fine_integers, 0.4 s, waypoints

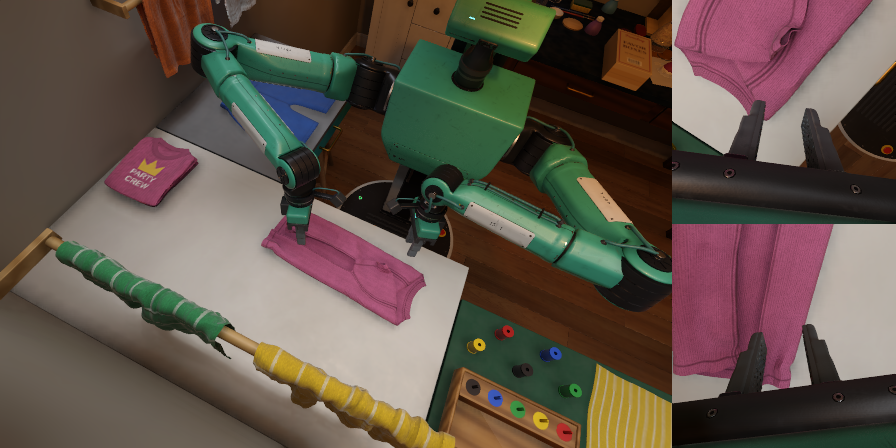R 508 -221 885, 19 15 -97, 92 32 23, 34. L 410 42 886, 23 3 -97, -91 -35 -22, 34. Base. Camera 871 -35 1664, -48 -14 -87, -42 90 9
50779,-22069,88485,17619,24947,3618,3382,40981,4204,88603,-24516,16879,-2560,3425,0,0,0

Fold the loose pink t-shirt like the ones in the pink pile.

55049,-10517,88063,12372,29769,3338,3382,41961,6215,87336,-28478,11053,-2580,3425,2,1,1
